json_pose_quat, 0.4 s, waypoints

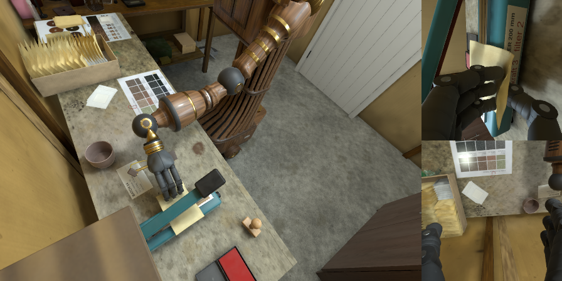R 665 44 475, 0 0 -100, 0 100 0, 126, tips 0 -75 145, 23 74 147, 0 74 147, -23 74 147. L 679 511 67, 3 88 -47, -1 -47 -88, 0, tips 0 15 146, 23 4 137, 0 -1 138, -23 4 137. Camera 770 696 687, -40 -41 -82, -84 53 15
{"right": {"position": [0.665, 0.044, 0.475], "rotation": [0.000, 0.000, -1.000, -0.001], "gripper": 0.126, "thumb": [0.000, -0.075, 0.145], "index": [0.023, 0.074, 0.147], "middle": [0.000, 0.074, 0.147], "ring": [-0.023, 0.074, 0.147]}, "left": {"position": [0.679, 0.511, 0.067], "rotation": [0.516, -0.857, 0.012, -0.008], "gripper": 0.000, "thumb": [0.000, 0.015, 0.146], "index": [0.023, 0.004, 0.137], "middle": [0.000, -0.001, 0.138], "ring": [-0.023, 0.004, 0.137]}}

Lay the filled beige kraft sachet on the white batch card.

{"right": {"position": [0.664, 0.044, 0.475]}, "left": {"position": [0.679, 0.504, 0.085], "rotation": [0.516, -0.857, 0.014, -0.009], "thumb": [0.000, 0.013, 0.145], "index": [0.023, 0.005, 0.136], "middle": [0.000, 0.003, 0.135], "ring": [-0.023, 0.005, 0.136]}}
